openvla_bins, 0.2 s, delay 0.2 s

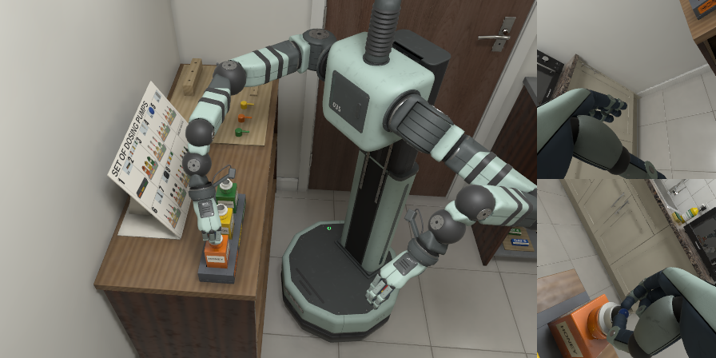R -136 149 1116, 0 69 72, 26 70 -67, 3, tips 14 27 91, 15 48 92, 5 37 56, -8 35 50. L 264 242 973, -1 69 72, 87 -36 35, 81, tips 13 10 103, 18 -89 104, 3 -89 105, -11 -90 102. Base. Camera 1067, 0 -69 -73

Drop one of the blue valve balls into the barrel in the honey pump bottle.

128 128 128 128 128 128 16 128 127 128 128 129 128 128 128 128 128 128 128 128 128 128 128 128 128 255 128 128 128 128 128 128 128 128 128 128 128 128 128 128 128
